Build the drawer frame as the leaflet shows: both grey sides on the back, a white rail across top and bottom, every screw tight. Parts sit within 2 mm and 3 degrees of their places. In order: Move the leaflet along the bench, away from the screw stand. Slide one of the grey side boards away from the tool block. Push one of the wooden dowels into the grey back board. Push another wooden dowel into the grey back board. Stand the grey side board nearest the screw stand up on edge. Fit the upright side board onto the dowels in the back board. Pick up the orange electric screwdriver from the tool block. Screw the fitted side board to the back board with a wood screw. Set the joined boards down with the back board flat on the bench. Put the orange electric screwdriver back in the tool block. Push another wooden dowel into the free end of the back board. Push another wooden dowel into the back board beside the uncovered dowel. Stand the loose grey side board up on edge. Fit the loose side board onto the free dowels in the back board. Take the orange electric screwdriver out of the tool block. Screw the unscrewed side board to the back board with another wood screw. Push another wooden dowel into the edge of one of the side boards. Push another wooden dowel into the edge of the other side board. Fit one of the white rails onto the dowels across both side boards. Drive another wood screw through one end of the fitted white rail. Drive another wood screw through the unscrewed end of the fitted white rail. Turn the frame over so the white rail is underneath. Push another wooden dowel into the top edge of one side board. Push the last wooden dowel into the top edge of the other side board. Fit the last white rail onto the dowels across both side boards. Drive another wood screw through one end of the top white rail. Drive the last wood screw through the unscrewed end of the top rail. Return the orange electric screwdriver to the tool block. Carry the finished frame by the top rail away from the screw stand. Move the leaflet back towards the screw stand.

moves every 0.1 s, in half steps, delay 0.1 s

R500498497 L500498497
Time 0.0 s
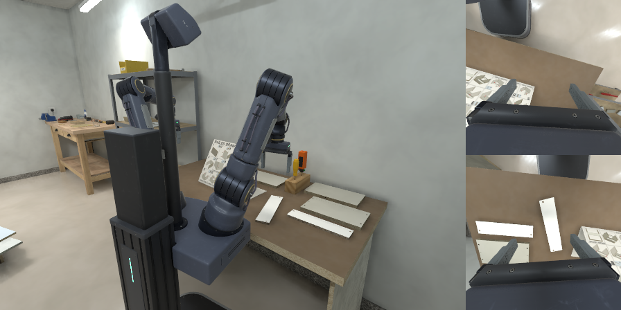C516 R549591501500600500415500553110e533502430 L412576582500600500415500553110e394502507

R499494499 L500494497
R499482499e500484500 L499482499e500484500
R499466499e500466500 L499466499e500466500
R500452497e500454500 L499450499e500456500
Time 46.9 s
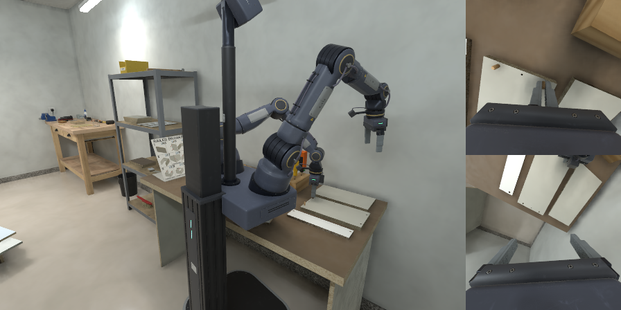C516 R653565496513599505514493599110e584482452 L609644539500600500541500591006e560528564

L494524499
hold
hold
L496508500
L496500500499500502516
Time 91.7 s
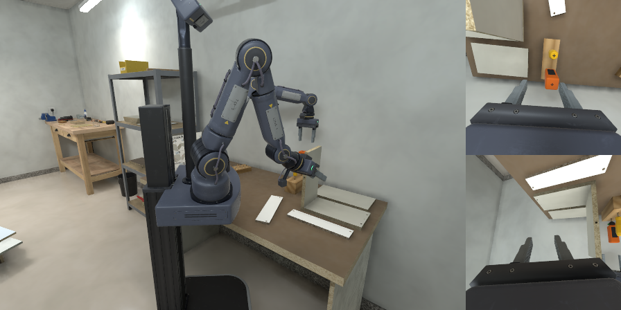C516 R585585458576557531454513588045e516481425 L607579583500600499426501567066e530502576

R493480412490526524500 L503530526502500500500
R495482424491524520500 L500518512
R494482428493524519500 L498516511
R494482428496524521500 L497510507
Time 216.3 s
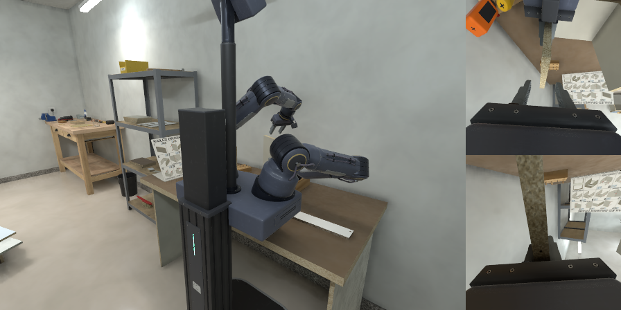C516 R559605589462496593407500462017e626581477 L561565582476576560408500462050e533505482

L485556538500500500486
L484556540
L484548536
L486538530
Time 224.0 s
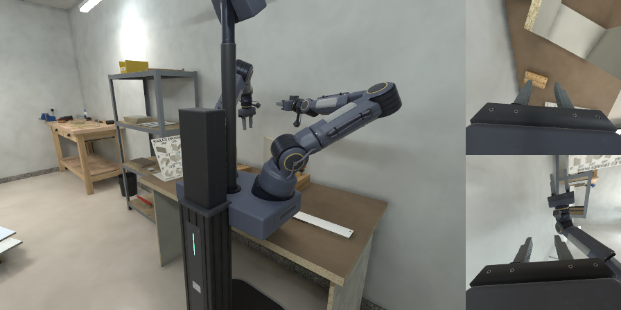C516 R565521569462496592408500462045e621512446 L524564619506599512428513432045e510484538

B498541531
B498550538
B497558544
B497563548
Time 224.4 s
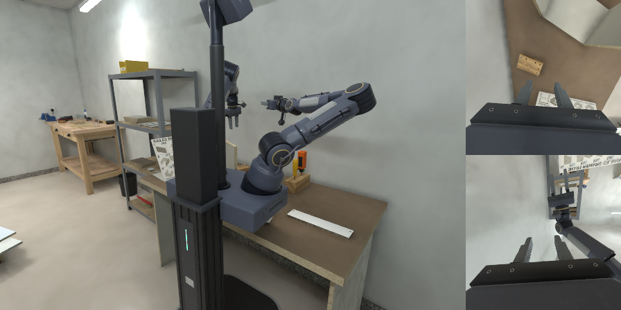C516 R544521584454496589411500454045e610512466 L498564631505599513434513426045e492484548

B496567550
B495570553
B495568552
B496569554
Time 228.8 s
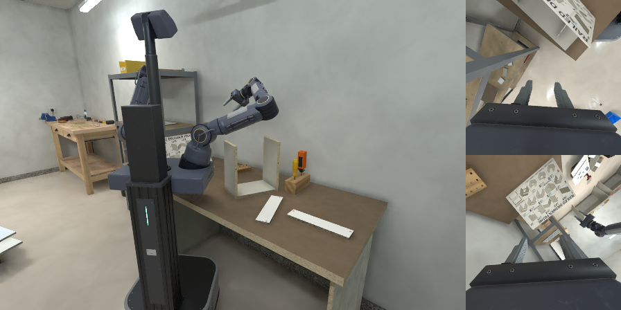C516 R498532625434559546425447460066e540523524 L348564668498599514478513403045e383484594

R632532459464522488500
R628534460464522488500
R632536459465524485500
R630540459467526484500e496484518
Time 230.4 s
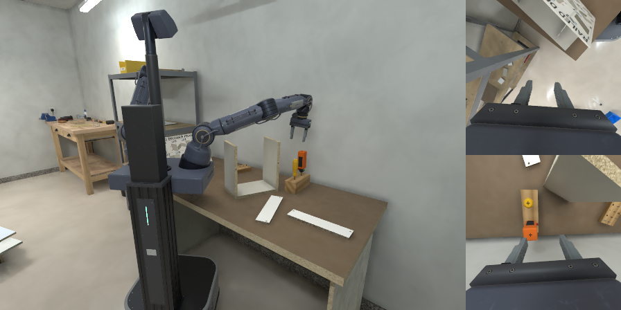C516 R600580594493600505421492561066e544527540 L348564669498599514478513403045e383484594

R523522494495508491500
hold
R500498500
hold
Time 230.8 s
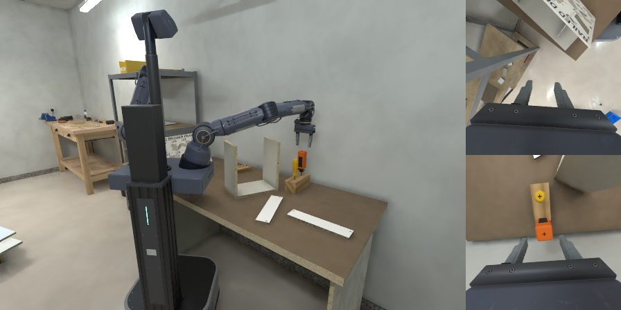C516 R606587592500600500426500567066e545530543 L348564668498599514478513403045e383484594

hold
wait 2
R496498499
hold
hold
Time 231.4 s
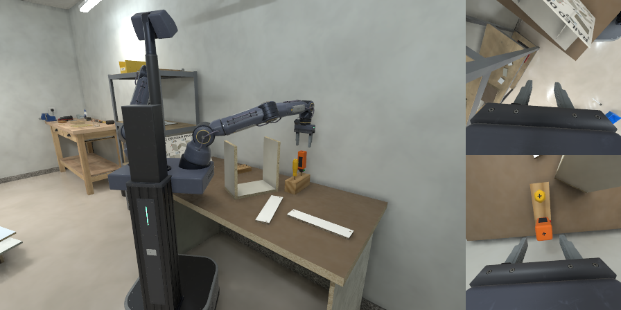C516 R606587592500600500426500567066e545530543 L348564668498599514478513403045e383484594

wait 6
L495500498
hold
hold
hold
R495518498499500498500
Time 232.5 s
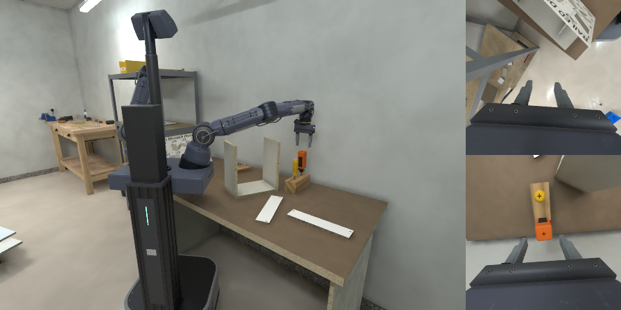C516 R606587592500600500426500567066e545530543 L348564668498599514478513403045e383484594

R495542498499498496496e506518487
R497562497e508528487
R497572497499500498500e512534493
R497578499e512538498 L497498499
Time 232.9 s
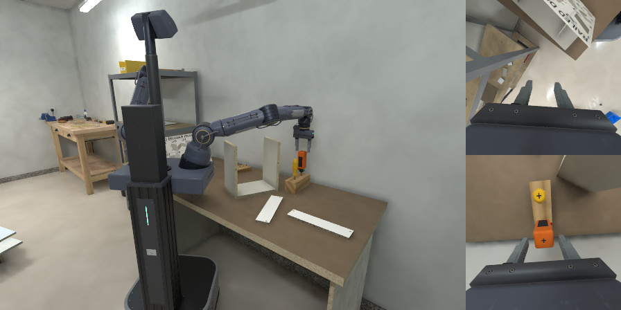C516 R606597592502600499425502566062e546533541 L348564668498599514478513403045e383484594

R499576498e510540498
R499564496
R499548496
R497524499
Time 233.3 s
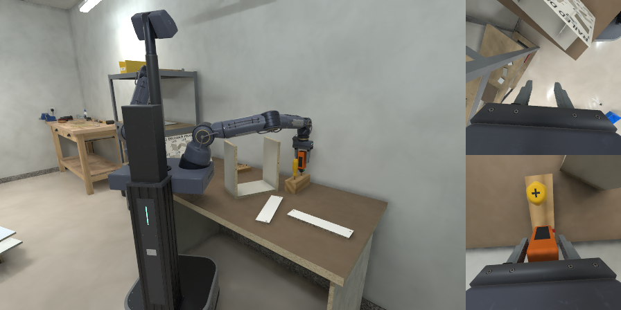C516 R606612592502600499425502567062e548541540 L348564669498599514478513403045e383484594

R497504499
hold
R499496496500498500460
R499498498500498500460
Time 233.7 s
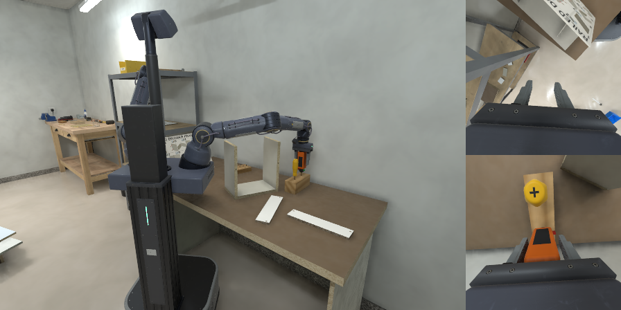C516 R606614592502600499425502566062e548542540 L348564668498599514478513403045e383484594

R497498499500500500460
hold
R497496499500500500460
R497496499500500500490
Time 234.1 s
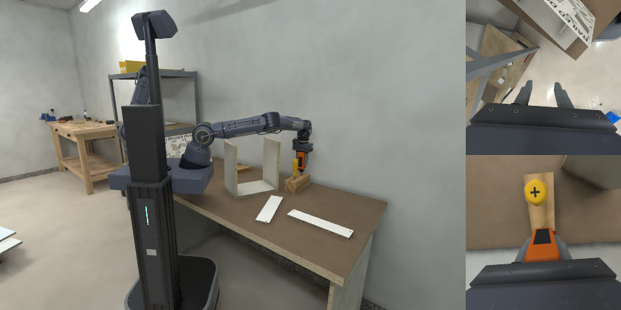C516 R606614592502600499425502566042e548542540 L348564669498599514478513403045e383484594

R497496499500500500490
R497496499500500500490
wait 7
R497494497
hold
hold
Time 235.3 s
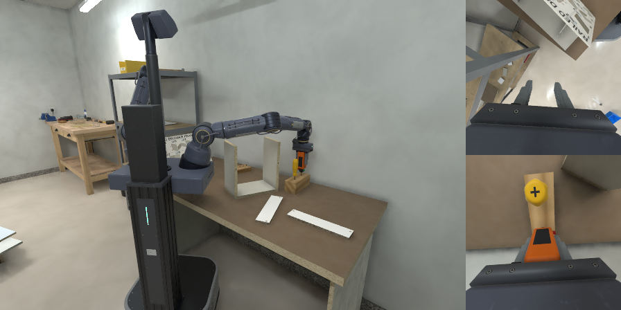C516 R606614592502600499425502566042e548542540 L348564669498599514478513403045e383484594

hold
R497468499
R497440499
R497412499
R494400500e491460505
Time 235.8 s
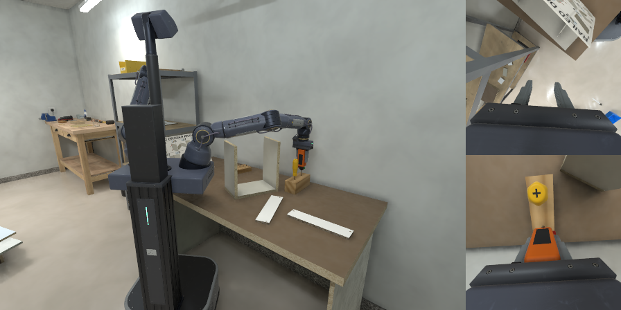C516 R606609592502600499425502566042e548539540 L348564669498599514478513403045e383484594

R477406513500498500500
R455424529500496500500
R426458548500492500500
R402482565500488500500e488470496
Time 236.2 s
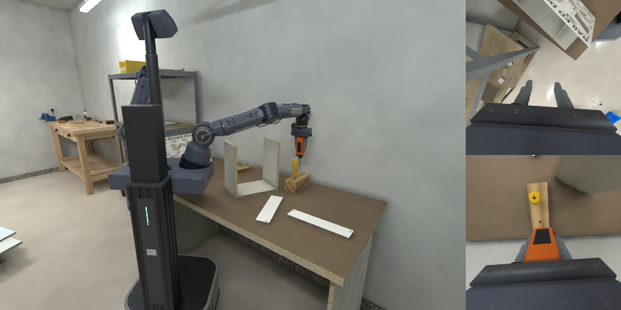C516 R602591595502600498424502565042e545530540 L348564668498599514478513403045e383484594

R391498569501488502500e491480503
R389500574503488501500e492482513
R390500572501488502500e494484524
R392500571501488502500e497490533
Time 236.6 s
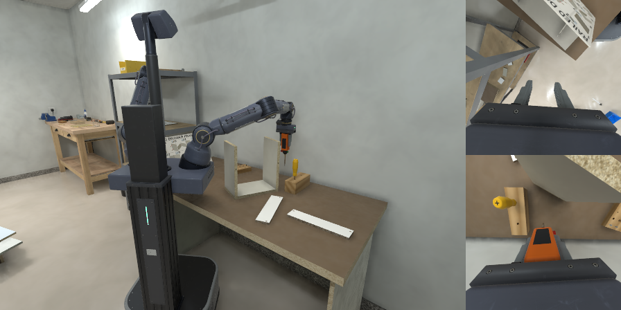C516 R580589609502600499419502558042e543524541 L348564669498599514478513403045e383484594

R392502571501488502500e497494539
R390504572501488502500e498498547
R392504571500488500500e496502555
R390506574502488499500e497508563
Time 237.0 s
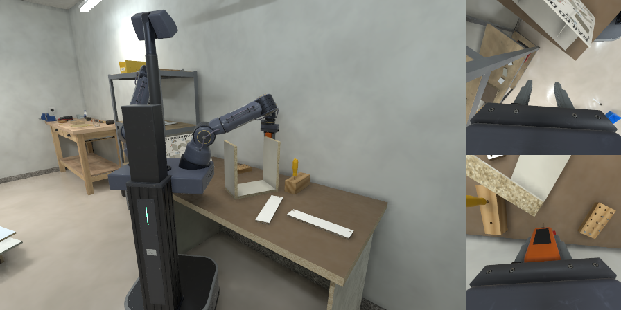C516 R558591624501600499414501551042e542522548 L348564669498599514478513403045e383484594

R390508574503488501500e495512568
R392510571501488502500e490514574
R393516568501488502500e487520581
R394520570501488502500e484526585
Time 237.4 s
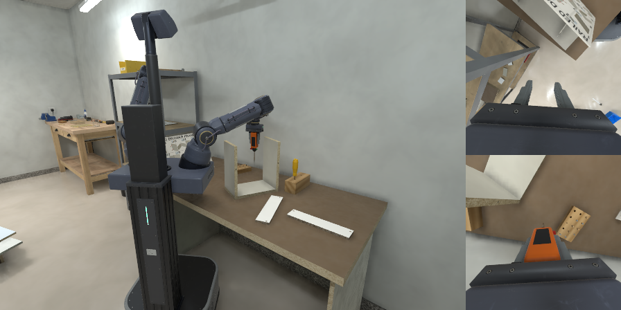C516 R535593640501600499410501543042e540524563 L348564669498599514478513403045e383484594

R399524566503488501500e479528584
R407526559502488499500e475528579
R427522545500492500500
R451516530500494500500
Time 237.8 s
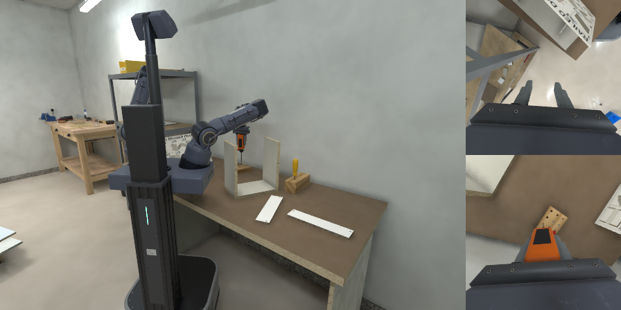C516 R513599654500600500406500535042e536530580 L348564669498599514478513403045e383484594

R475508513
hold
hold
hold
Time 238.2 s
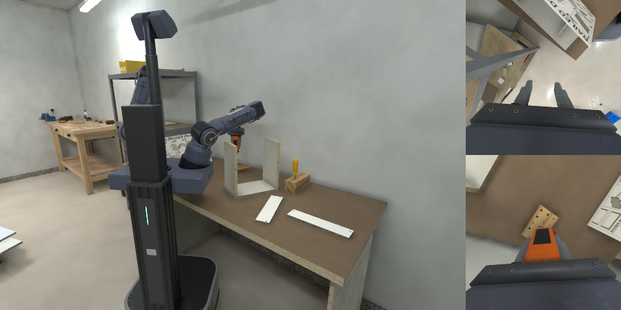C516 R507602658500600500405500533042e533532586 L348564669498599514478513403045e383484593

hold
hold
R500496500
R502496499
hold
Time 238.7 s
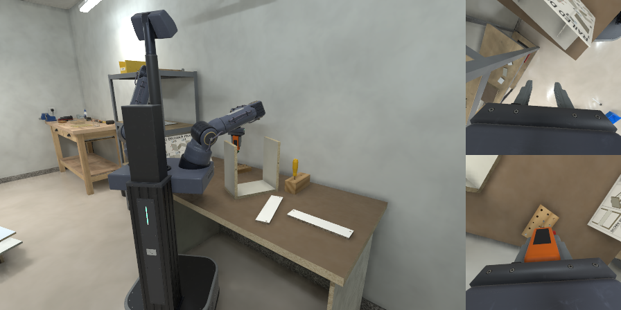C516 R507602658500600500405500533042e534532586 L348564669498599514478513403045e383484594

hold
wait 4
R494506496
R492514495
R492516495
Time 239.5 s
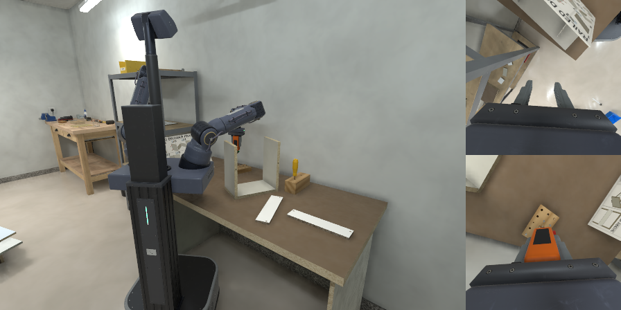C516 R507603658500600500405500533042e534532586 L348564669498599514478513403045e383484594

R497514497
R499514496
R499510496
R497510497
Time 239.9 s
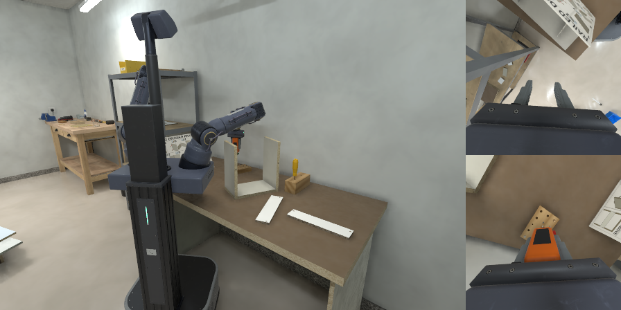C516 R506606658500600500405500533042e534533586 L348564668498599514478513403045e383484594

hold
R499506498
R499504498
R499490498
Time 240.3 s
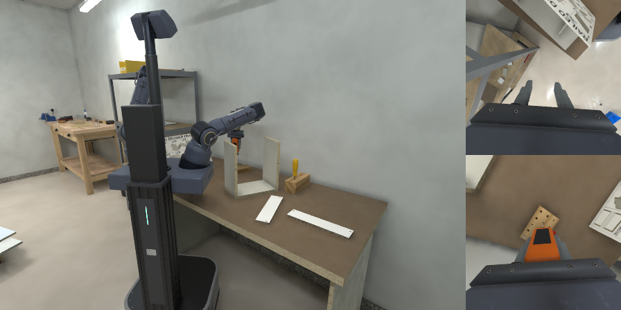C516 R506606658500600500405500532042e534533586 L347564669498599514478513403045e383484594

R499472498e501494496
R499448498
R499438496
R497442499
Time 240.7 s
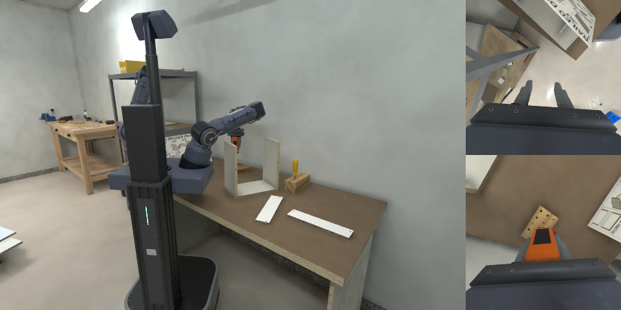C516 R507602658500600500405500533042e534532585 L348564669498599514478513403045e383484594

R497456499
R499472498
hold
hold
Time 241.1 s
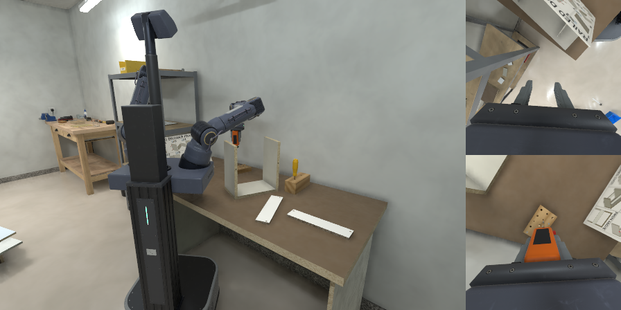C516 R506593658500600500405500533042e532527584 L348564669498599514478513403045e383484594

R497496499
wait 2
R499474498
R499454498e496490499
R497446499
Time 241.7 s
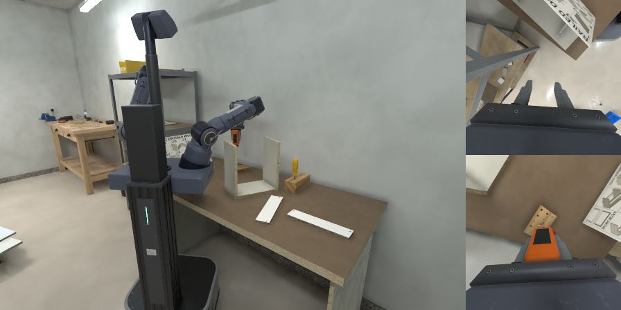C516 R507590658500600500405500533042e532526584 L348564669498599514478513403045e383484594

R497456499
R497472499
hold
hold
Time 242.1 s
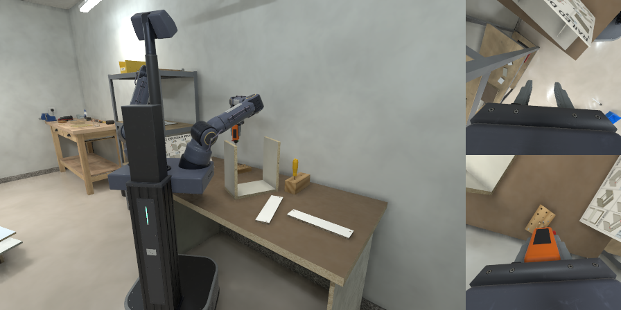C516 R506583658500600500405500532042e531523584 L348564669498599514478513403045e383484594

hold
hold
hold
R499498496
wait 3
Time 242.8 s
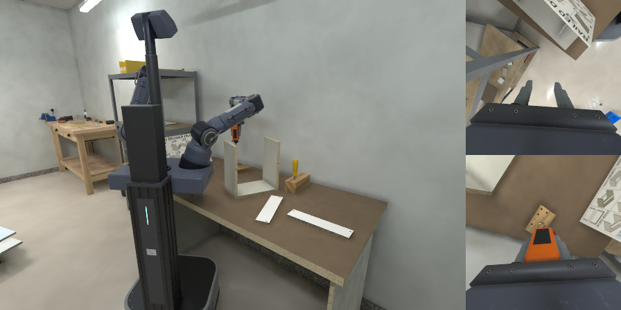C516 R506583658500600500405500533042e531523583 L348564669498599514478513403045e383484594

B497500497
B489500486
B478500471
B466501457
R500494494 B456502445
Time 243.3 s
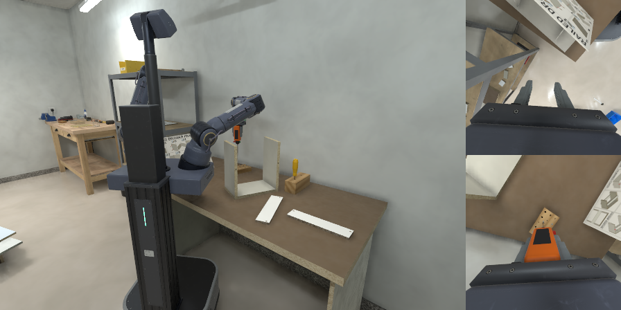C516 R511583650500600499407501536042e532523574 L352564667499599513474513404045e385483590

B448502435
B444503428
B443503426
B443503426
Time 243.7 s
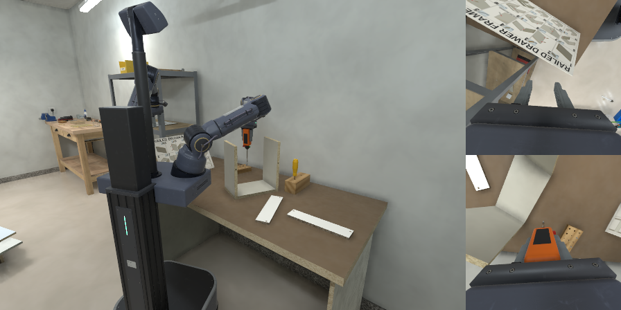C516 R526583609500600500415500553042e533523532 L373564655501599514457513410045e391483574

B446502431
B451502438
B459502448
B470501461
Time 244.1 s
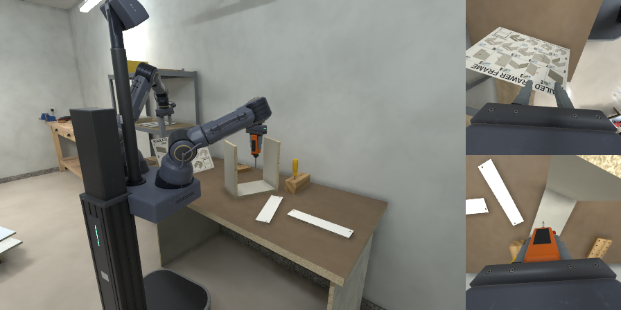C516 R534583563500600500427500569042e525523486 L393564638504599513440513421045e395484556

B482500476
B495500490
B507498489
B520495477
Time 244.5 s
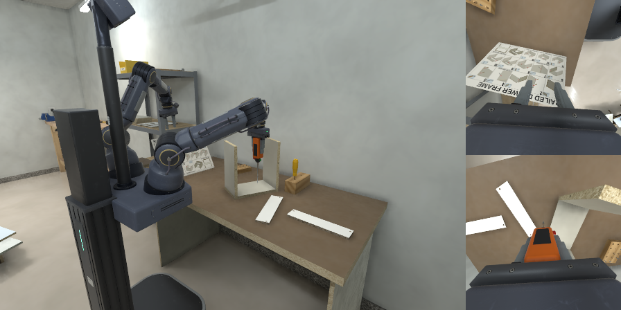C516 R534583545500600500433500574042e520523468 L400564631505599513434513426045e395484549

B531492461
B541489448
B549487438
B554485431
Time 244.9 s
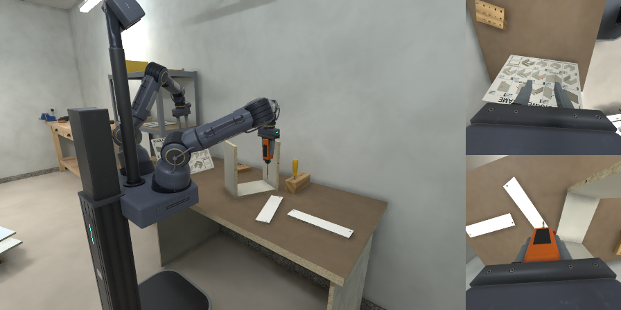C516 R549583538500600500441500581042e527523463 L425564638507599512427513433045e412484556

B556484427
B556484427
B554485430
B549486437
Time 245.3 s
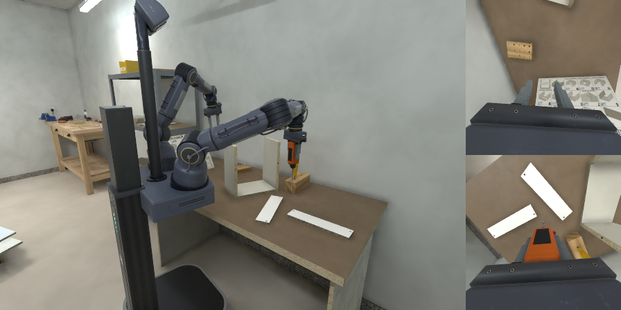C516 R578583518500600500460500591042e540523449 L477564642509599510414513450045e447484565

B542488446
B531492459
B521495473
B509498488
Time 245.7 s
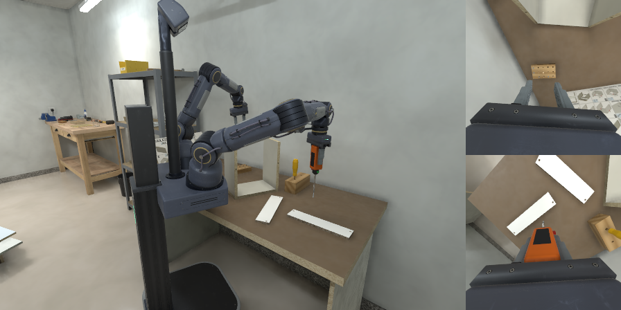C516 R596583499500600500475500597042e547523437 L517564637510599509407513464045e473483566

hold
hold
hold
hold
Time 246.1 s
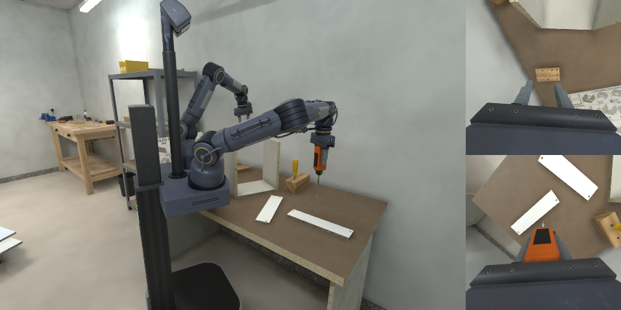C516 R597583496500600500477500597042e548523435 L521564636511599509407513466045e477483566

hold
hold
hold
R494510507509510506500 L513498478507498504500
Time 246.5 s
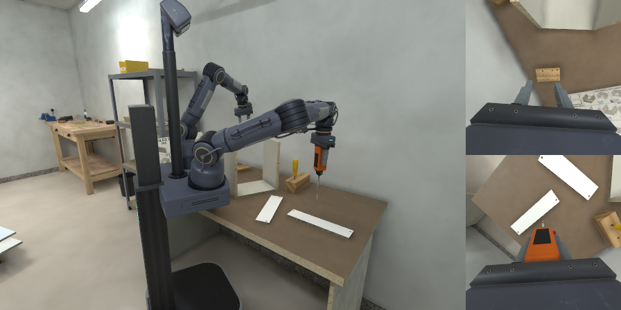C516 R598583496500600500477500597042e548523436 L521564636511599509407513466045e477484566

R491526514519522515500 L533500452514498509500
R487544520532534522500 L556500423522498513500
R486554528539542527500 L570500407527496516500
R483560531544546532500e505580460 L577500396532494520500
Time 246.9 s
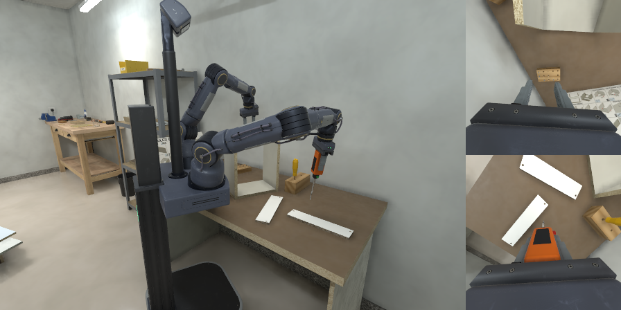C516 R596590500490598517496483598042e549528433 L530564625503598520406510466045e481486555

R484558533543546536500e503590462 L577504396532494520500
R485558531540544540500e503594470 L574508398531496519500
R484556533539542544500 L574512400531496517500
R483556531538540548500 L571520403531494517500e549598435
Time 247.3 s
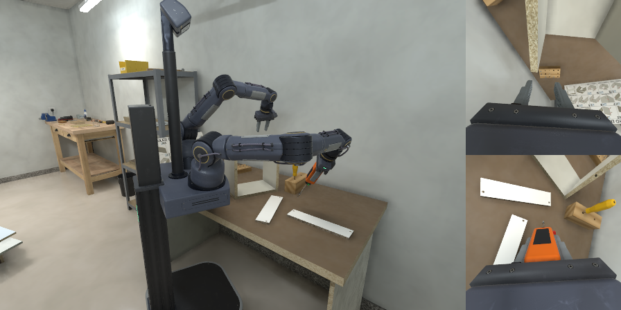C516 R593604507475582551535459584042e550546425 L547565603488590543407504464045e492501532

R485554529536536551500 L565526410527496516500e549598458
R485554529535530555500 L550526431522496513500
R485554529534528557500 L533522454514498509500
R484552527533524561500 L513512480
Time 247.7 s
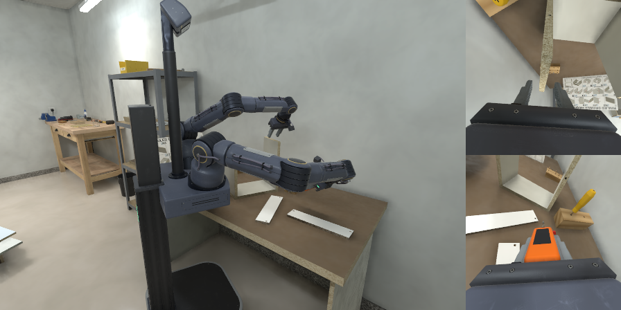C516 R591616513464553577570461560042e549567423 L560570586477578558408501461045e501520521

R484552525533520563500e488612536 L501504494502500500500
R489548522530514558500e487604548 L498498502
R489546520528512556500e488588553
R492534517521510544500e492564545
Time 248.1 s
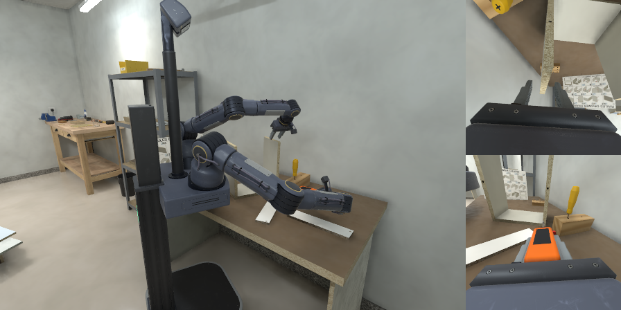C516 R588627517460516590590486542042e546590430 L562572584476577559408501461045e502523521

R493524513516506530500
R494508507507502514500
hold
R498496500500500500500
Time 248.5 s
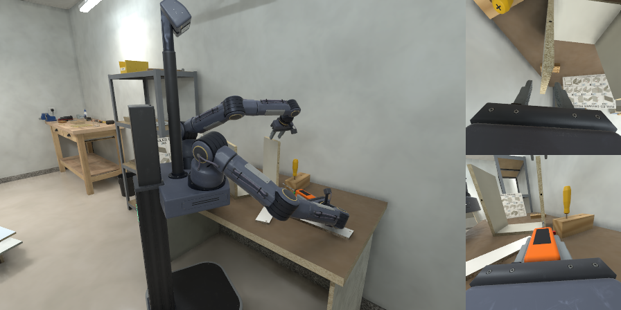C516 R587632520462500592592500538042e544600437 L562572584476577559408501461045e502523521

hold
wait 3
R498496502
R498494502
hold
